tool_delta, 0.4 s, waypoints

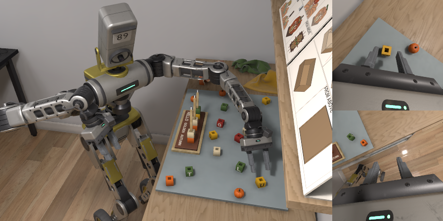R -208 753 809, 35 93 -14, -40 1 -92, 47. L 326 942 895, 12 77 -63, -98 0 -19, 47. Base. Camera 1027, -2 59 81, 100 4 0

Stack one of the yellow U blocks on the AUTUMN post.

R501500500499500500500 L482500552502500498500 B500500500
